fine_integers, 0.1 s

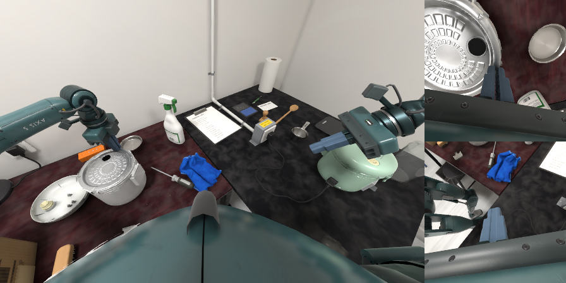R 336 -287 295, 11 70 -71, 99 -17 -1, 0. L 479 351 165, 1 1 -100, 100 -1 1, 4. Base. Head -2 47. Camera 109 -3 581, 68 -3 -74, -4 -100 0
33588,-28722,29514,-19269,-16205,-7886,0,47857,35068,16494,-22328,-22059,-217,411,0,0,0,-435,8270

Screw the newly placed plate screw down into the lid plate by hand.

33578,-28718,29555,-19265,-16209,-7892,312,47765,35125,16494,-27012,-15938,-120,38,1,-6,1,-438,8269
